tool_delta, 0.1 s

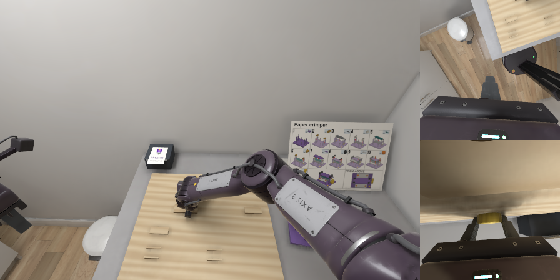R -69 709 566, 3 55 84, -100 0 3, 50. L -376 384 194, 1 100 -1, 89 -1 -45, 0. Base. Camera 733, 0 64 77, 100 0 0

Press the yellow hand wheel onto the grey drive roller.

R495500497500500500492 L500500500500500500501 B500500500
